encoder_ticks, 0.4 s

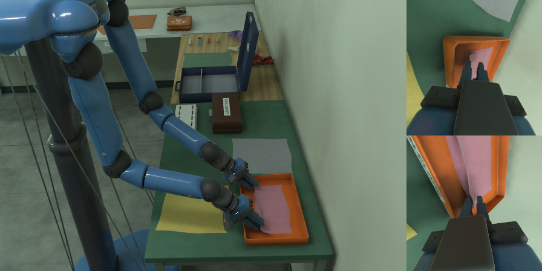R joints 12 0 84 12 -40 -108, 581 -287 37, 71 0 -71, 71 0 71, 15. L joints -41 19 59 -39 -48 150, 582 -84 37, 71 0 -71, 71 0 71, 16. Torso joints 805. Base. Camera 453 -1264 1070, -4 83 -56, 100 1 -5
2179,2051,2999,2190,1592,821,15,1580,2264,2717,1605,1503,3756,16,805,0,0,2048

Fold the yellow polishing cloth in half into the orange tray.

2183,2016,3089,2174,1525,837,15,1567,2223,2832,1649,1429,3703,16,805,0,0,2048
